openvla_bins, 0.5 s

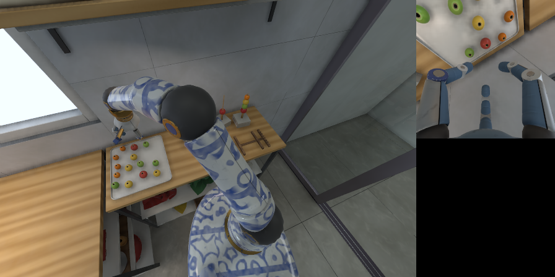R -346 -32 695, -26 35 90, -74 -67 5, 54, tips 0 -35 147, 31 18 147, -31 18 147. Base. Camera 697, 0 -58 -81

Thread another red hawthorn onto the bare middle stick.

102 168 175 125 128 131 98 128 128 128 128 128 128 128 128 128 128 128 128
